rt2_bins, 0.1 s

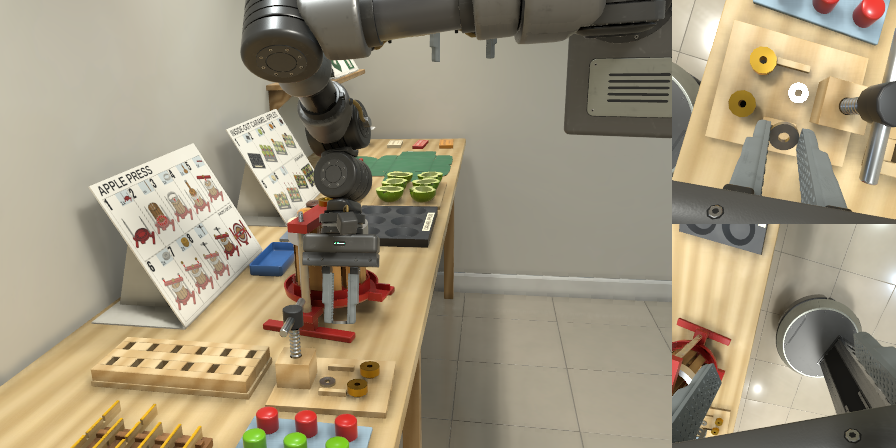R 420 -239 444, 0 0 -100, -70 -71 0, 110. L 413 310 97, -13 35 -93, 93 36 1, 23. Base. Camera -46 1069 511, 49 -82 -29, -86 -50 -5

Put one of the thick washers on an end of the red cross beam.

0 128 128 128 128 128 128 0 120 134 138 120 124 146 213 128 128 128
